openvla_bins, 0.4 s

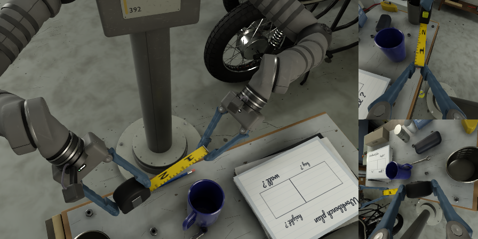R -109 157 646, 53 59 61, -75 66 1, 74. L 68 82 769, -58 74 33, -58 -67 46, 15. Camera 768, 1 -56 -83

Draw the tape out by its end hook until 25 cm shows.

128 139 134 130 130 127 132 165 114 147 131 131 127 0
